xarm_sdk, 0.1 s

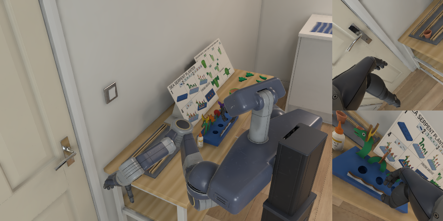R 489 -485 831, 6 0 -100, 97 24 5, 25, tips 15 27 124, 24 66 125, 7 67 125, -10 40 66, -21 40 59. L 398 339 951, 0 0 -100, -100 0 0, 96, tips 15 12 123, 21 -106 124, 4 -106 125, -13 -107 122, -28 -104 102. Base. Camera -373 765 1891, 63 -55 -55, -69 -72 -5
right.set_servo_cartesian([489.4, -484.8, 830.9, 177.0, 0.9, 103.9])
right.set_gripper_position(217)
right.move_thumb(15.1, 27.0, 124.0)
right.move_index(24.0, 66.4, 125.3)
right.move_middle(6.8, 66.5, 124.8)
right.move_ring(-9.9, 40.3, 66.1)
right.move_little(-21.2, 39.6, 59.3)
left.set_servo_cartesian([398.2, 339.3, 950.7, 179.9, 0.2, -90.0])
left.set_gripper_position(850)
left.move_thumb(15.1, 12.0, 123.1)
left.move_index(21.1, -105.7, 124.2)
left.move_middle(4.0, -106.2, 125.3)
left.move_ring(-12.5, -106.9, 121.6)
left.move_little(-28.1, -104.4, 102.2)
base.move(0.0, 0.0, 0.0)

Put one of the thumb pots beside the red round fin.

right.set_servo_cartesian([488.7, -483.9, 873.1, 177.0, 0.9, 103.9])
right.set_gripper_position(465)
right.move_thumb(15.1, 12.5, 123.9)
right.move_index(24.0, 80.8, 125.3)
right.move_middle(6.8, 80.9, 124.8)
right.move_ring(-9.9, 40.4, 65.9)
right.move_little(-20.9, 39.5, 59.3)
left.set_servo_cartesian([398.0, 339.5, 950.7, 179.9, 0.1, -90.0])
base.move(-0.1, -0.2, 0.0)
